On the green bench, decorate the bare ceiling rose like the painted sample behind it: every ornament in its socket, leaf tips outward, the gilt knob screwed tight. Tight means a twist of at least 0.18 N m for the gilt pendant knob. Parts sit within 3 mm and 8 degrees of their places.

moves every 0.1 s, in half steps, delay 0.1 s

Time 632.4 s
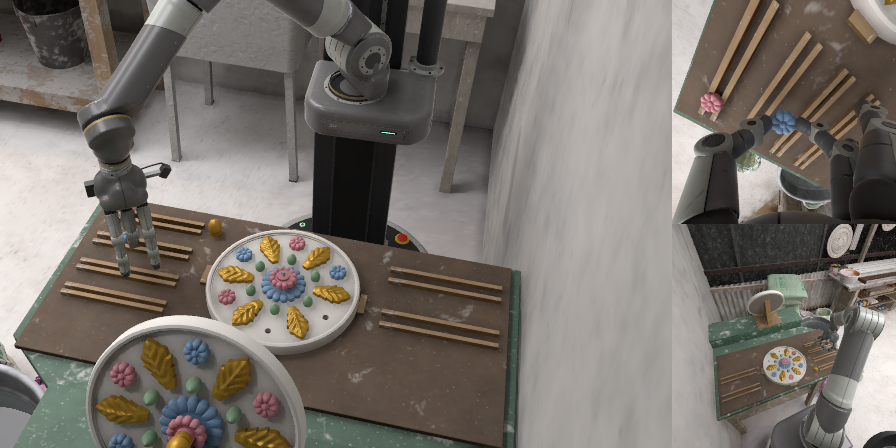C545 R413774510500600500548500412028t500472676i530596676m500524678r470598675e464645570

R609500427502460499500
R609500427502460499500
R610498427499460498500r500499500
R610498427499460498500
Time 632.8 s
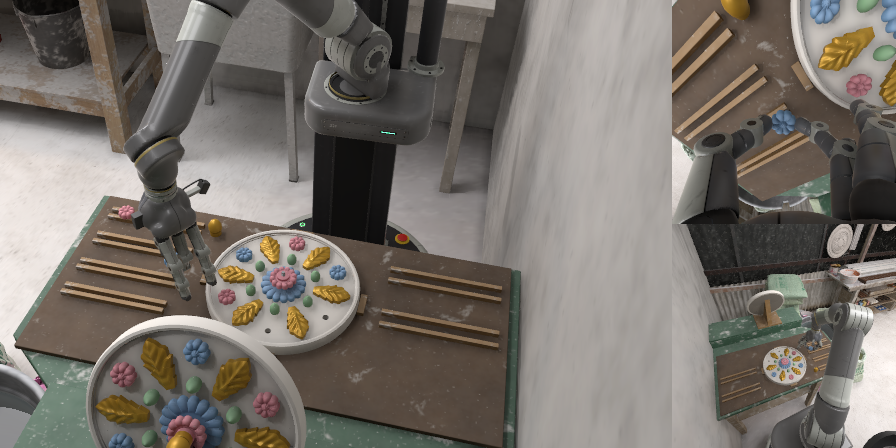C545 R434774496500600500570500429028t500472676i530595677m500524678r470597676e472643563

R608500426499460498500r500498500
R609502427500458500500
R607500428500460500500
R607498428497460499500
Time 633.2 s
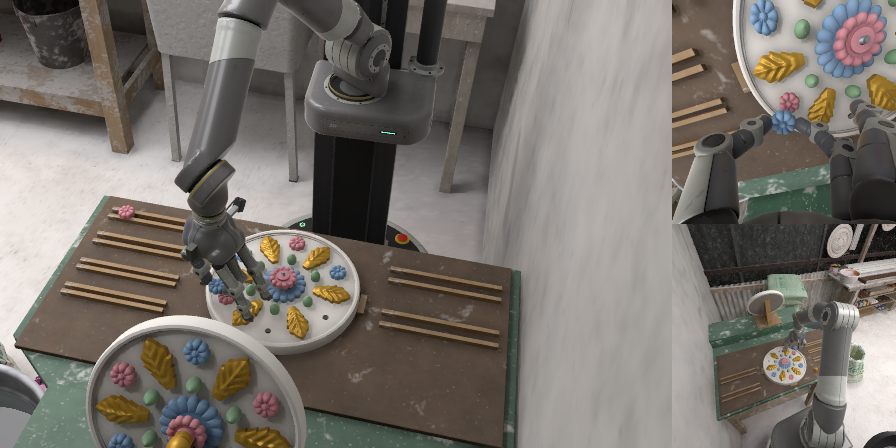C545 R458774479500600501589500454028t500472676i530595677m500524678r470595676e479644555

R600500432499462498500
R581504444500470500500
R558508460498478501500
R532514480499488498500
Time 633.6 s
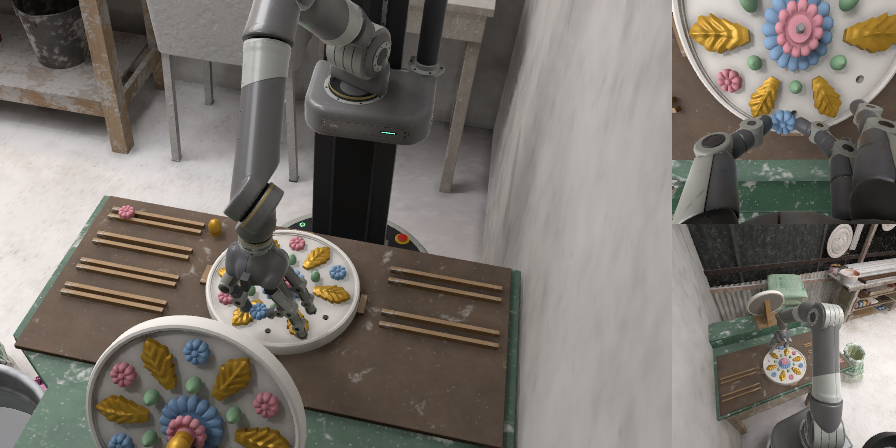C545 R477775467500600500597500477028t500472676i530595677m500524678r470595676e484648547

R512518493499496498500
R502514499
R500504500
hold
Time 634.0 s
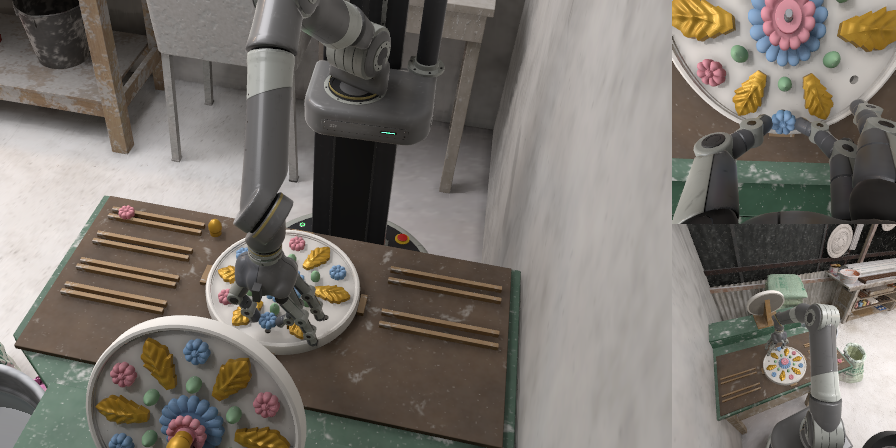C545 R478777466500600500598500479028t500472676i530595677m500524678r470595676e484650545

hold
R499508498
R499516498
R500520500
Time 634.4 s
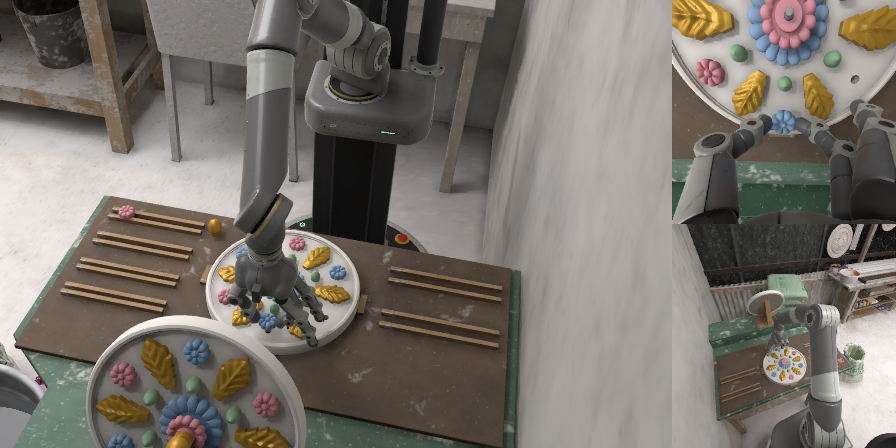C545 R478779465501600500598499479028t500472676i530595677m500524678r470595676e483651544

R500520500
R501518502
R500514500
hold
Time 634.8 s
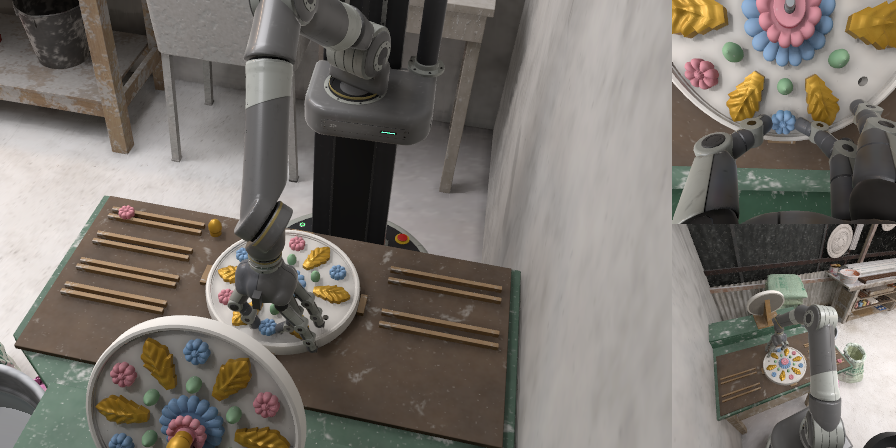C545 R478783465501600500598499479028t500472676i530595677m500524678r470595676e483652543

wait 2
Rt500506498m500491497
R500500500500502500500t500502499m500497499
Rt500499500m500501500
Rt500498500m500502500
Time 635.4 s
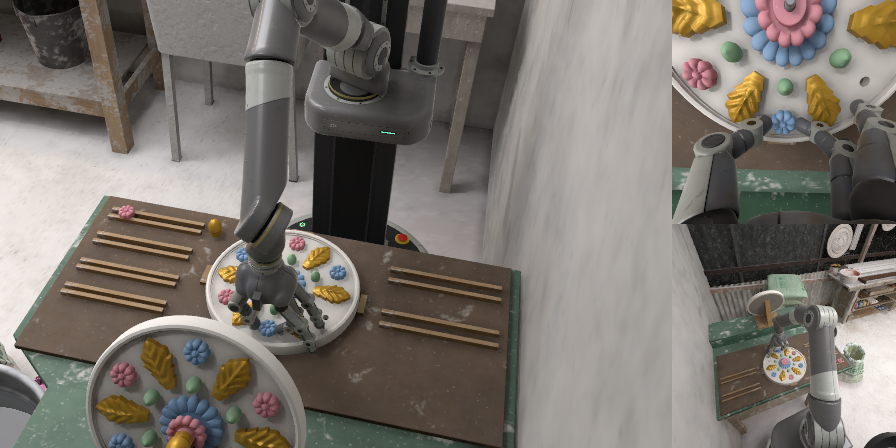C545 R478783465500600500598500478030t500472676i530595677m500525678r470595676e483652543

Rt500497500m500503500
R500498500t500496500m500504500
R500486500t500496500i500502499m500504500r500502499
R498472501t500498500i500514493r500513493
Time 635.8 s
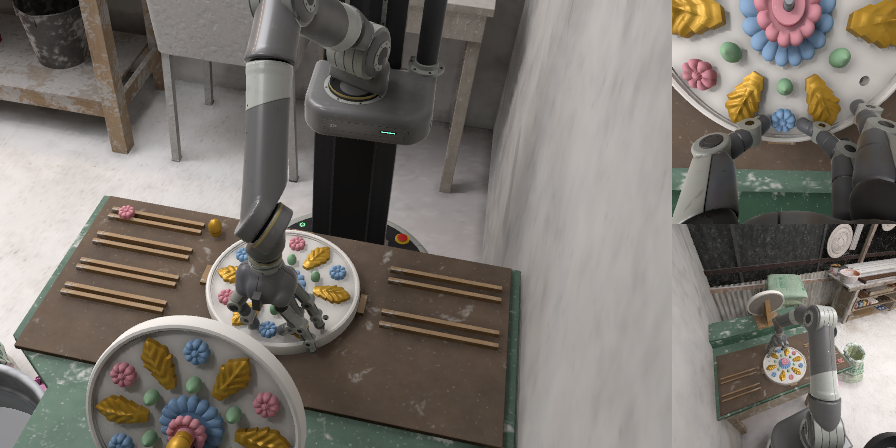C545 R478783465500600500598500478037t500469676i530595677m500529678r470595676e483652543

R494458506500504500500t500499500i500519490r500517491
R489456513500508500500i500522486r500521487
R469470531500520500500i500516488r500517489
R445490550500536500500i500511491r500511492
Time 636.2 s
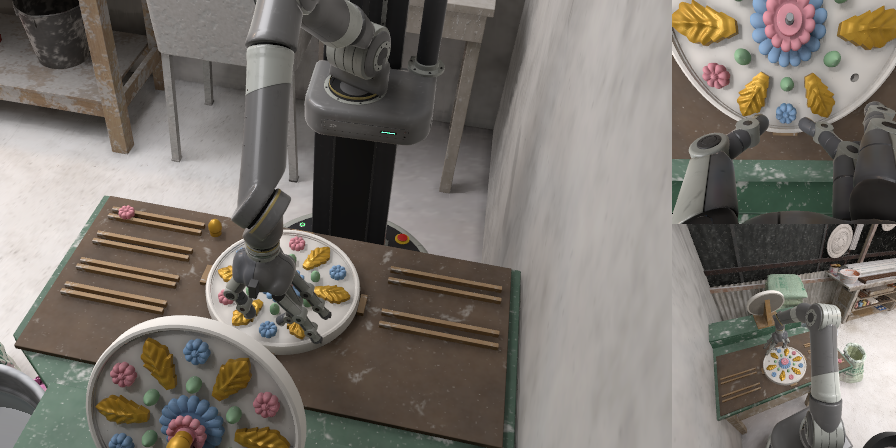C545 R475774469500600500595500470040t500467676i530618663m500531678r470617663e484646549

R424500569500548500500i500505496r500507495
R414500581502556499500i500505496r500503497
R410498585502560499500r500502498
R408500586500560500500r500502498
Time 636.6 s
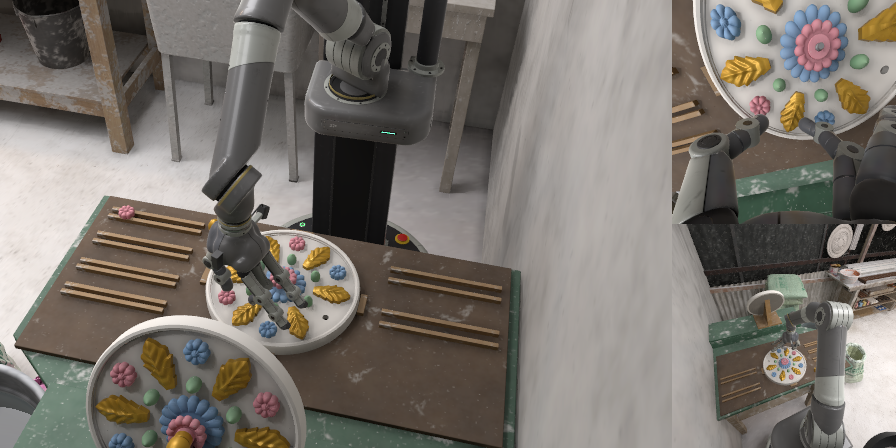C545 R456774486500600500575500433040t500467676i530623658m500531678r470622660e480641558

R408500586500560500500
R408500586502560499500i500502498
R408500586502560499500e477494537
R408500586503560501500e476496536
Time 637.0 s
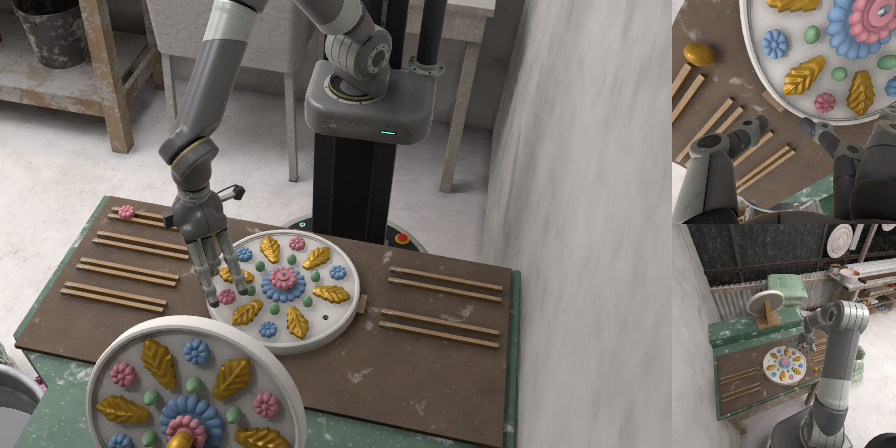C545 R438774503501600500541499409040t500467676i530623659m500531678r470623659e476638567

R408500586501560502500i500503497e479498529
R408500586500560500500
R408500586500560500500
R406500587501560502500
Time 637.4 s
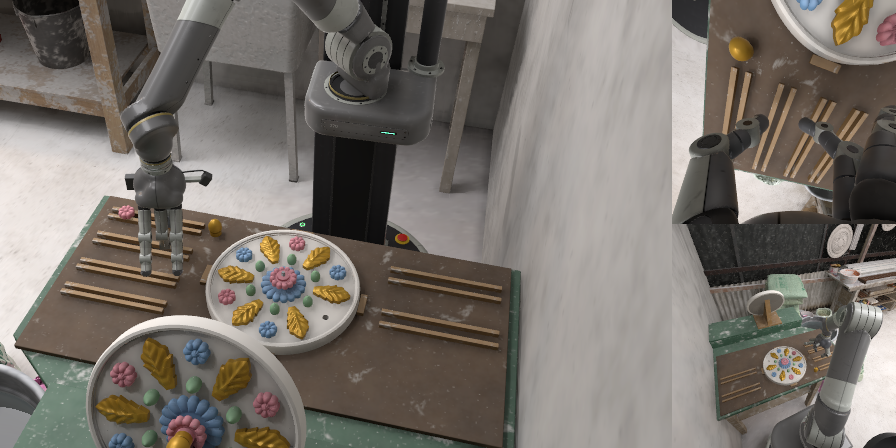C545 R418774523501600500495500400040t500467676i530623659m500531678r470623659e471639574

R412500584503558501500
R418500579502554499500
R432504564500544500500
R452508546501532502500
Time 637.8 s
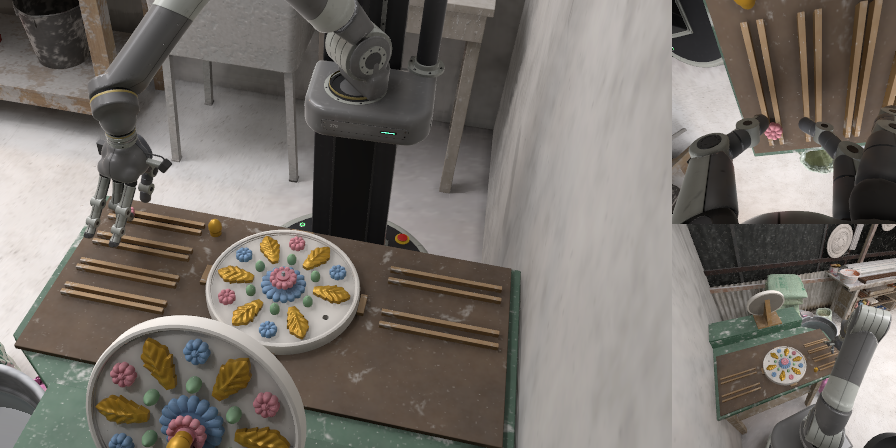C545 R398774541501600500453500412040t500467676i530622659m500531678r470623659e464642577

R474514523501516502500
R490518507
hold
R500502500
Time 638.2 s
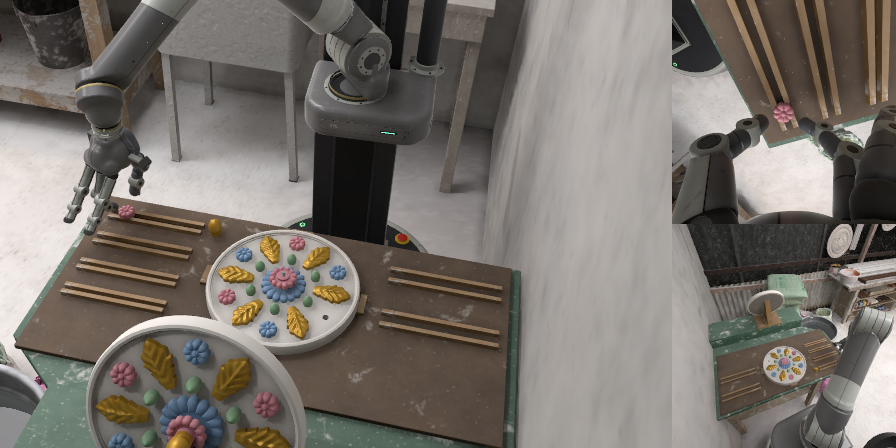C545 R393777546501600500443500418040t500467676i530622659m500531678r470623659e462644577

hold
R500500500500502500500
hold
hold
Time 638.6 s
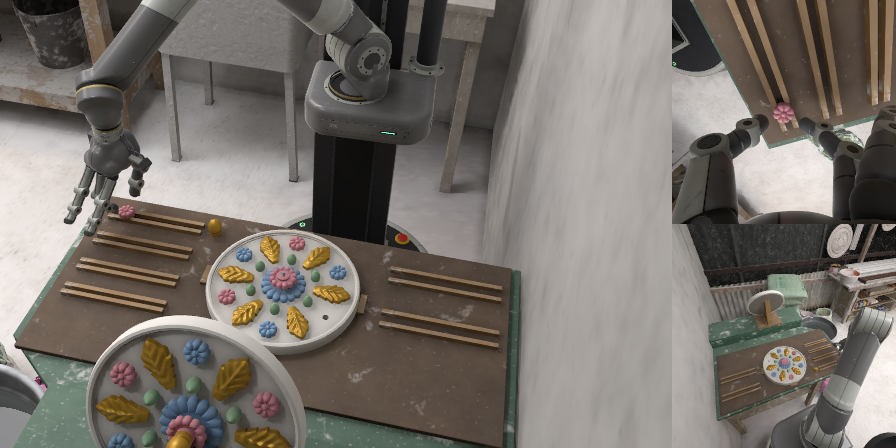C545 R393777546500600500443500418040t500467676i530622659m500531678r470623659e462644577

R500510500
R498522501
R498530501
R500532500
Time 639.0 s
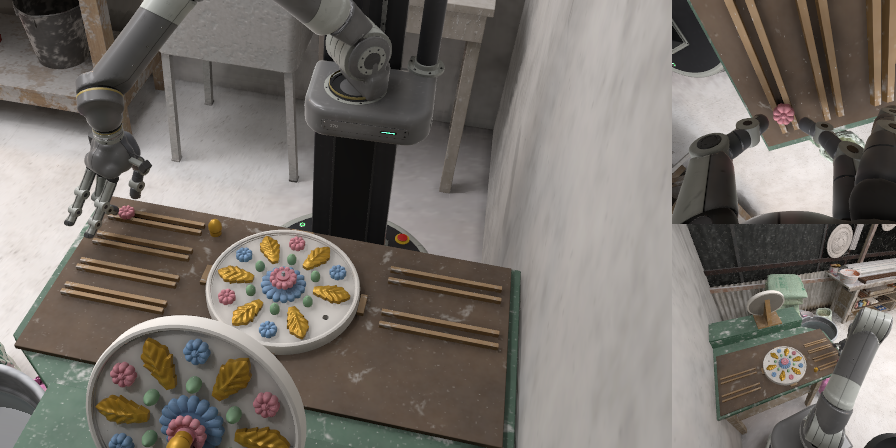C545 R393780546500600500443500418040t500467676i530622659m500531678r470623659e460646576

R502526499
R500518500
R500510500
hold
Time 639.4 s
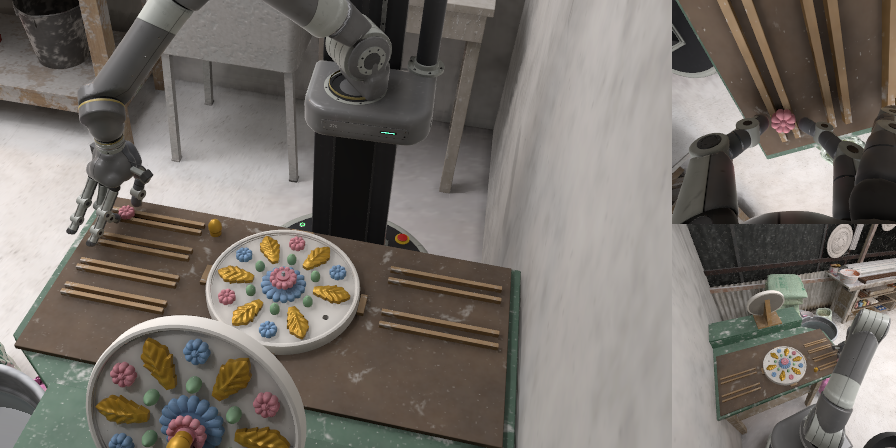C545 R393786546501600500443501418040t500467676i530622659m500531678r470623659e458648575

hold
Rt500504500i500502498m500496500r500502498
Rt500505500m500495500
Rm500495500
Rt500505500m500495500
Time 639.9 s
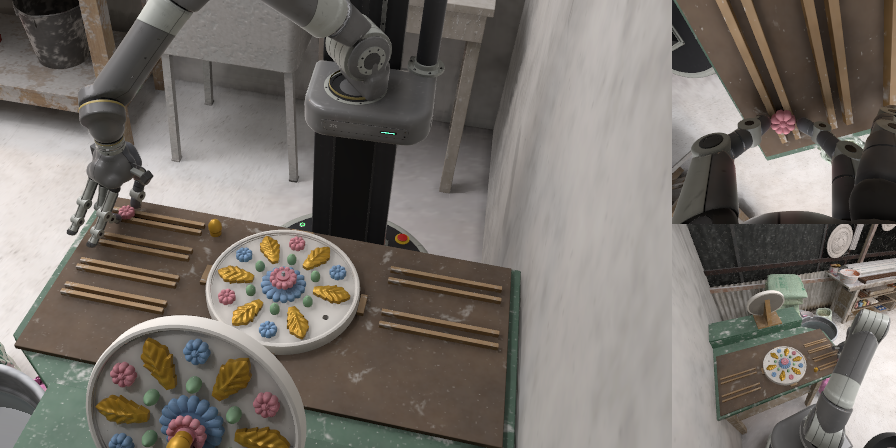C545 R393786546500600500443500418032t500471676i530622660m500527678r470622659e458648575

Rt500505500m500495500
Rt500501499m500498499
Rt500504499i500501499m500493498r500501499
Rt500506498i500497502m500489496r500497503
Rt500508498i500493505m500488496r500493506
Ri500493506m500488496r500491507
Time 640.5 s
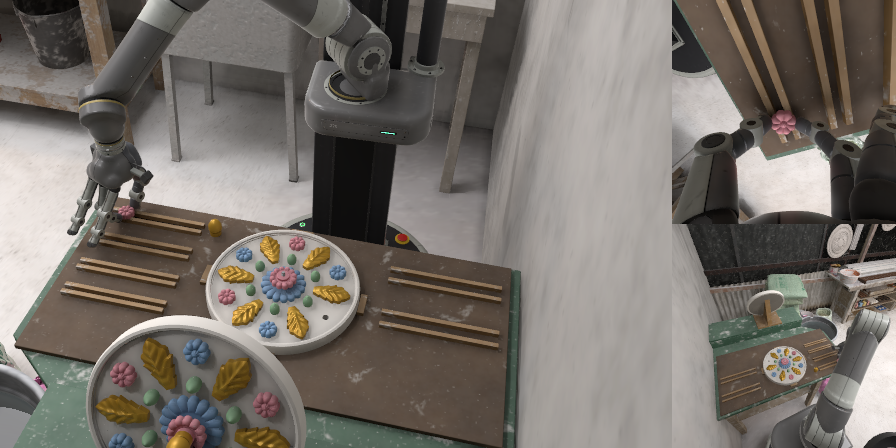C545 R393786546500600500443500418029t500472676i530615665m500524678r470619662e458648575

R500498500t500508498i500495503r500491506
R500486500i500498501r500493505
R502468499i500497502r500494504
R507444496i500493504r500492505
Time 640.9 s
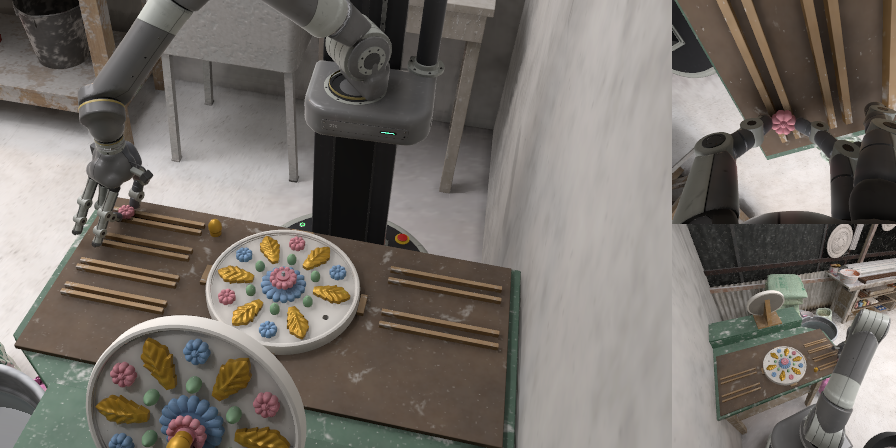C545 R393782546500600500443500418028t500473676i530609669m500524678r470609669e459646576

R518428490r500495503
R543444474500502500500
R568472458i500496502r500497501
R591490441502502499500i500495502
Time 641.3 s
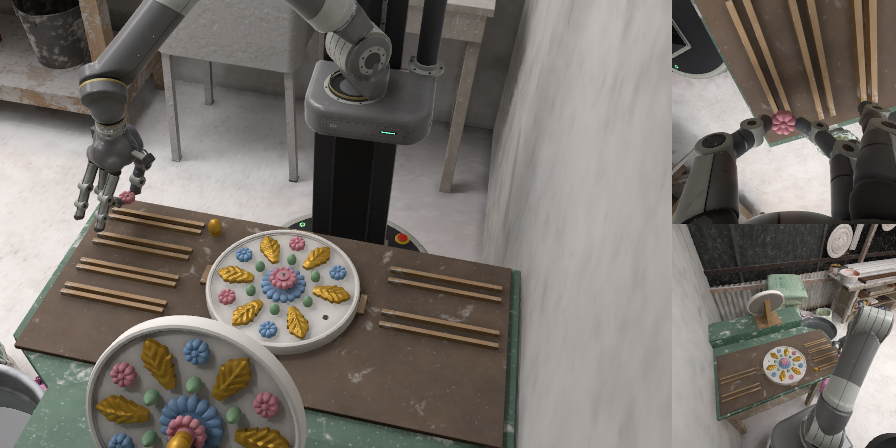C545 R400771542500600500442499419028t500473676i530603673m500524678r470604672e469638576

R603498435502504499500r500497502
R610500434500504500500i500496502r500495502
R611500433499504498500i500496502r500496502
R610500431
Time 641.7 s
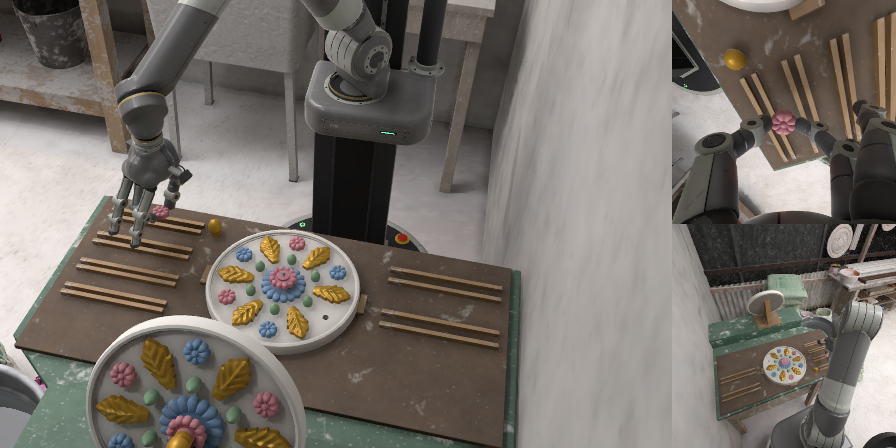C545 R426771525500600500439500420028t500473676i530597676m500524678r470598675e481633571

R610500431502502499500r500497501
R612500430502504499500
R610500431499504498500
R609500432
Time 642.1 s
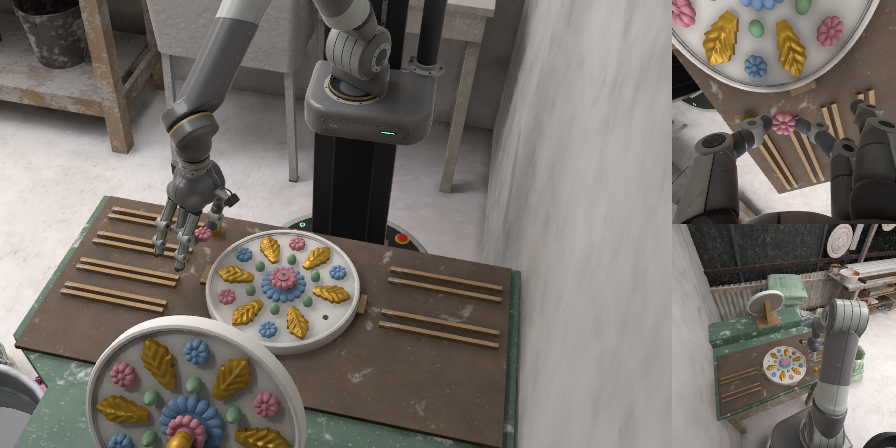C545 R448771511500600501437500422028t500473676i530595676m500524678r470595676e492631565

R609500432499502498500
R613500432500504500500
R611500433500504500500
R609498432
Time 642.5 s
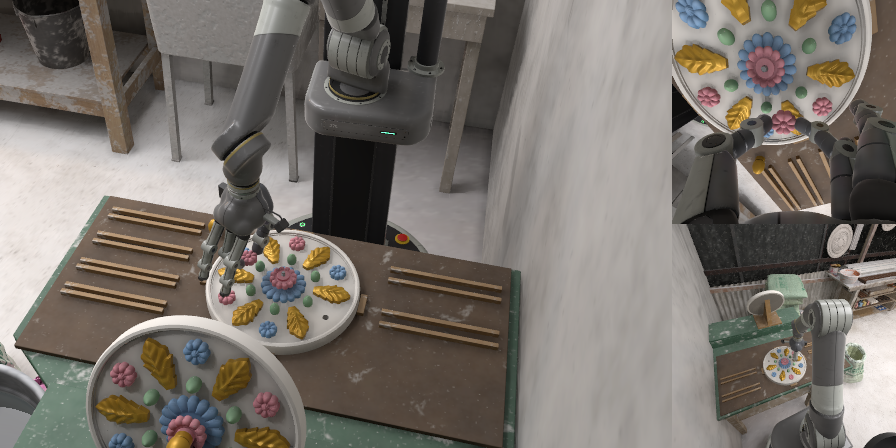C545 R476771494500600500435500424028t500473676i530595677m500524678r470594676e502632559

R609498432499502498500e534512470
R605500434499504498500e533514468
R599504439e536516465
R576516452499502498500e528520467
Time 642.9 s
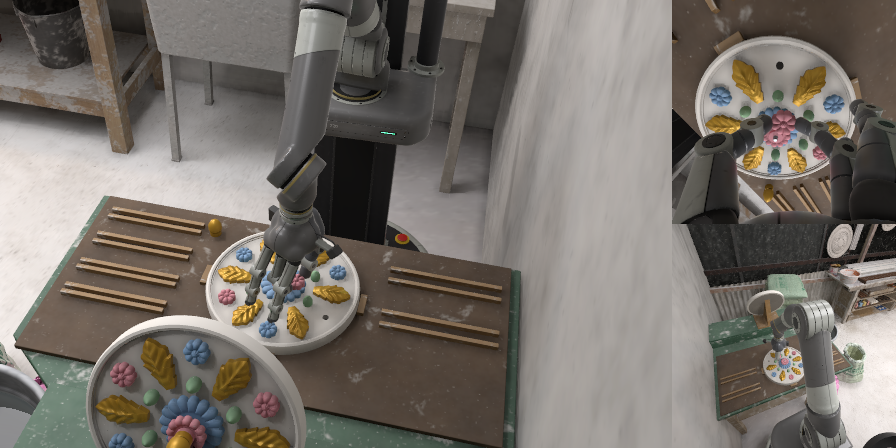C545 R497771481500600501434501425028t500473676i530595677m500524678r470594676e511635551

R551528468e517522468
R524530485e505518477
R507526496498500501500e500512487
R500514500e497506495
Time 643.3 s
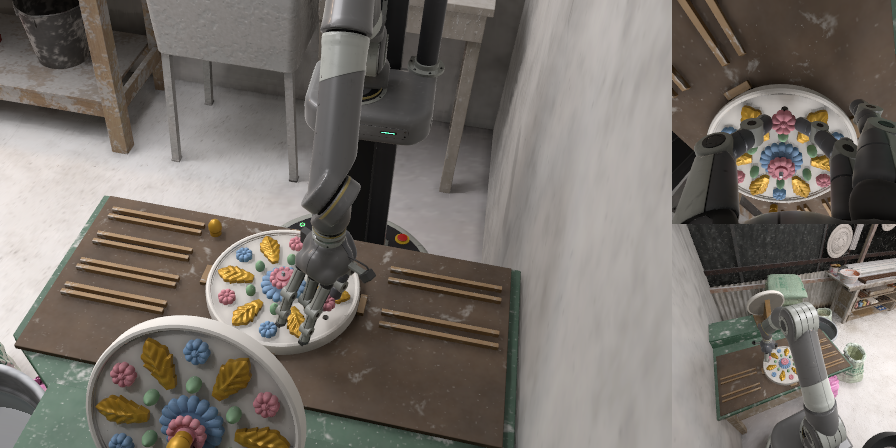C545 R506777475500600500433501426028t500473676i530595677m500524678r470594676e513639546

hold
hold
hold
R500508500
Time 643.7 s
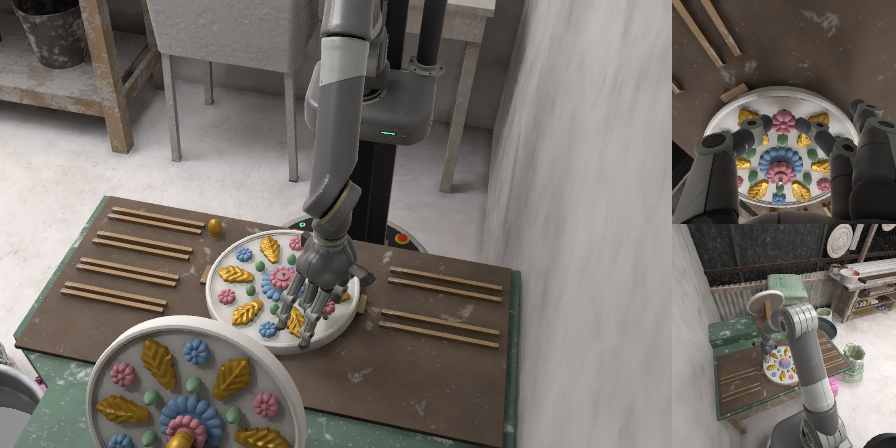C545 R506778475500600500433500426028t500473676i530595677m500524678r470594676e513640546

R500516500
R500520500
R500520500
R500518500
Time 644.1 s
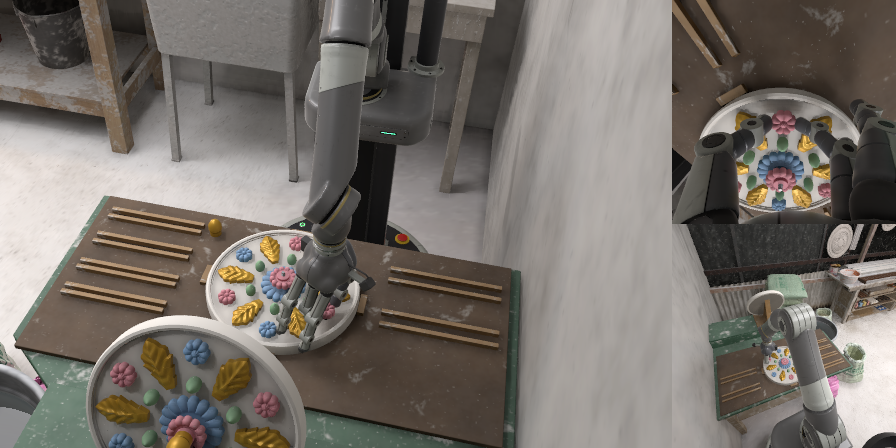C545 R506782475500600500433500426028t500473676i530595677m500524678r470594676e513641543

R500512500
R500506500
hold
hold
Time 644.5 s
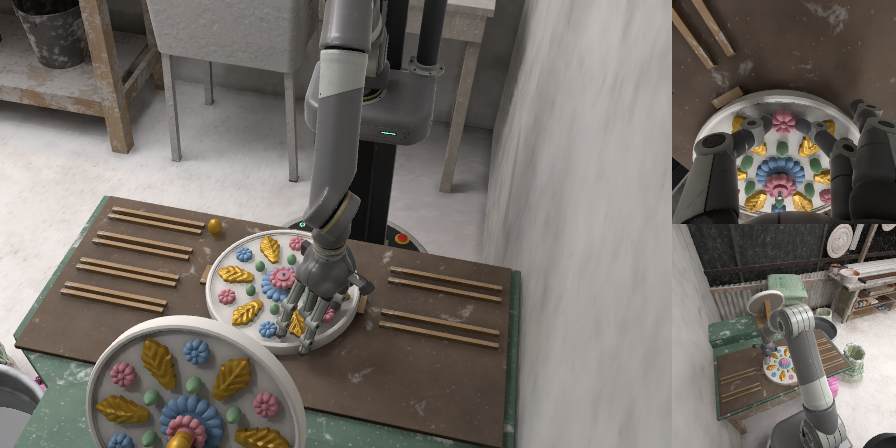C545 R506783475500600500433500426028t500473676i530595677m500524678r470594676e512642542

Rt500506498m500492498
R498500501500498500500t500502499m500497499
Rt500499500m500501500
R500500500t500498500m500502500
Rt500496500m500503500
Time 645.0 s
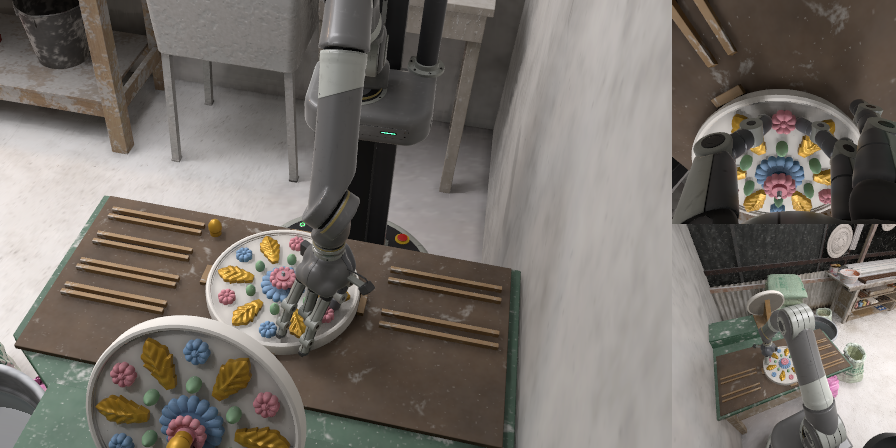C545 R506783475500600500434500425031t500471676i530595677m500526678r470594676e512642542

R500498500t500495500m500504500
R500486500
R498470501i500511494r500511494
R496448505t500499500i500517491r500519489
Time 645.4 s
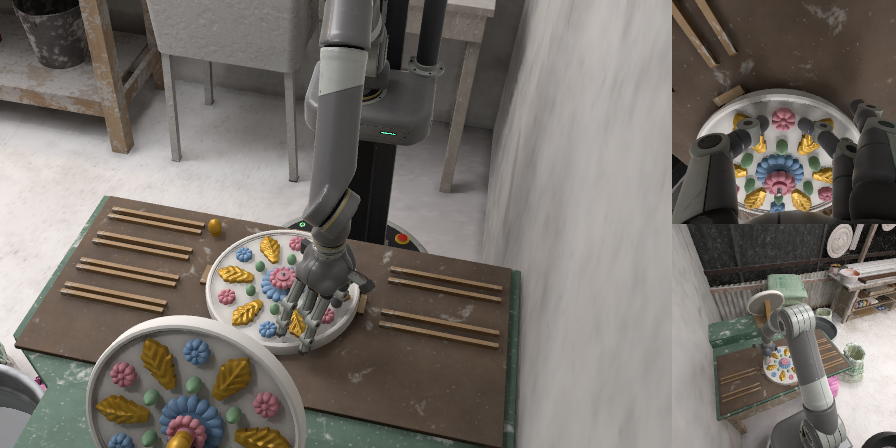C545 R506780475500600500434500425039t500467676i530596676m500530678r470596675e513641544

R487438514500498500500i500520488m500501500r500520488
R467456532500492500500i500516489r500518488
R444482553502486499500i500513490r500513491
R427496571502482499500i500509492r500508493
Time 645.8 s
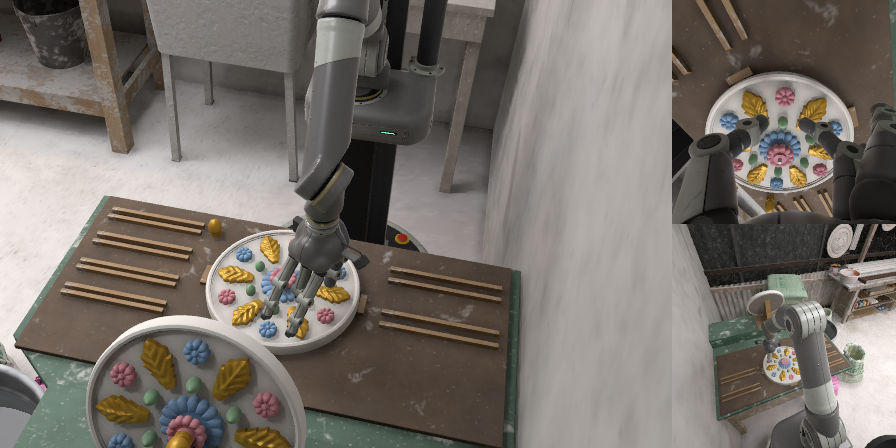C545 R499771482500600500438500421040t500467676i530618662m500531678r470620661e510634553

R415498582500480500500i500506495r500504496
R410498590500480500500r500502498
R408500591503480501500
R407502589503478501500
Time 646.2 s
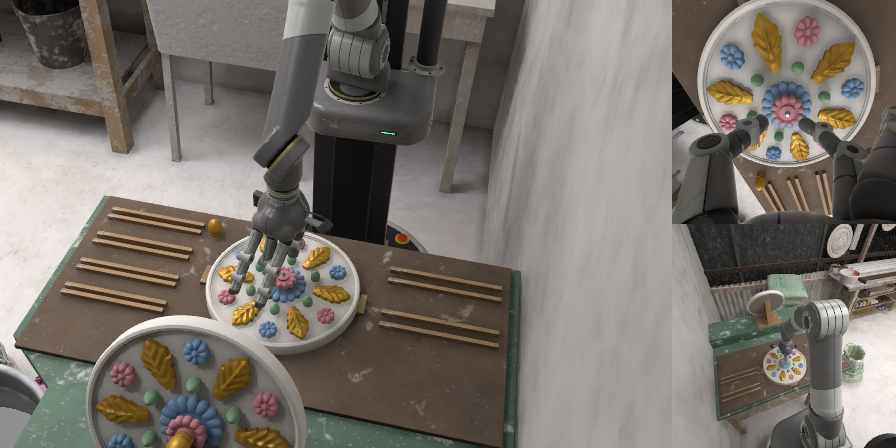C545 R479770501500600500452500412040t500467676i530625657m500531678r470624657e503629565

R409500588500478500500
R409500588500480500500
R409500588503480501500
R412500586503480501500
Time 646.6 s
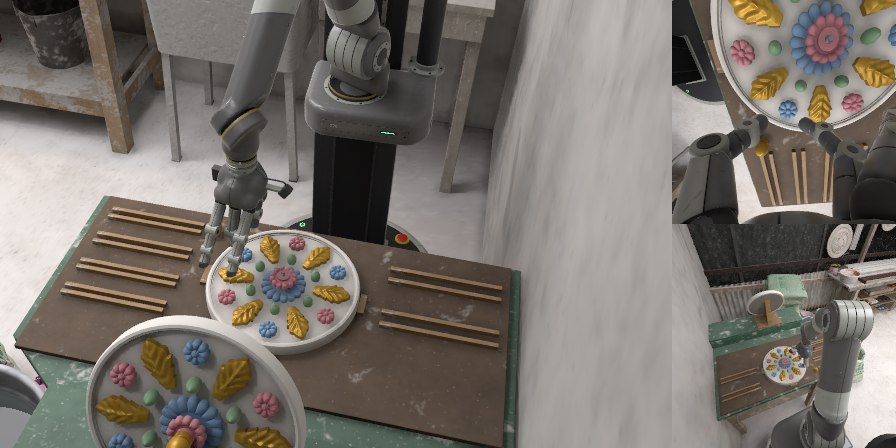C545 R459771521501600500467500406040t500467676i530624657m500531678r470624657e496627575

R419502581501482502500
R438510561501486502500
R461518537501490502500
R480524518
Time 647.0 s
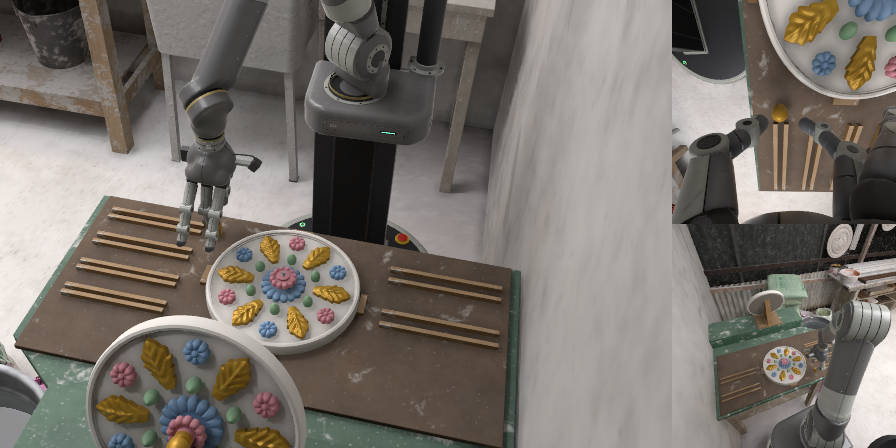C545 R445773535500600499478499402040t500467676i530624657m500531678r470624657e490627579

R495522507
R499514503
R500504500500500500500
hold
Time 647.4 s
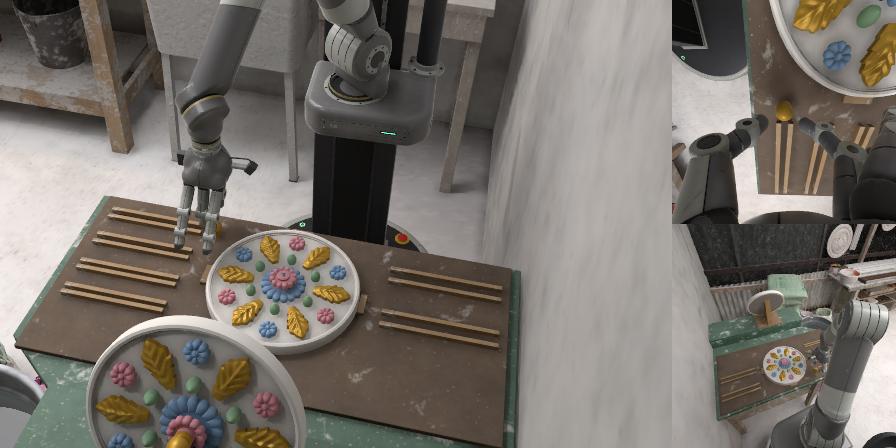C545 R444776536500600500479500402040t500467676i530624657m500531678r470624657e487628578

hold
R501514497
R500528496
R499536498
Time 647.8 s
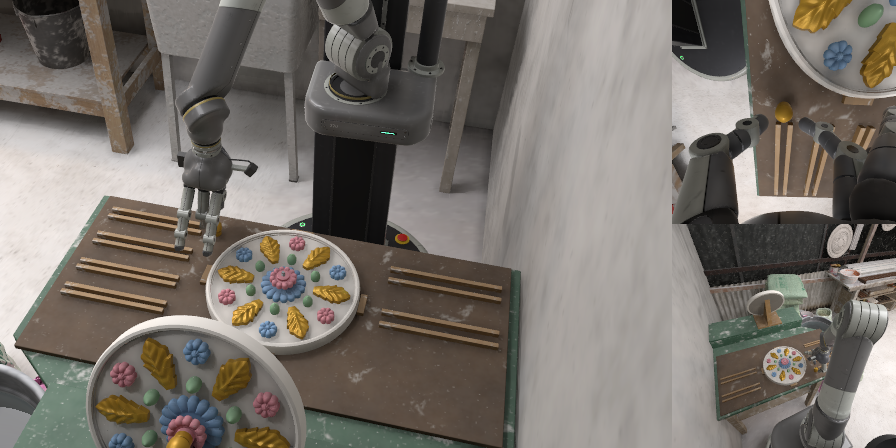C545 R444779536500600500479500402040t500467676i530624657m500531678r470624657e486630576

R500536500
R501530502
R500522500
R500512500
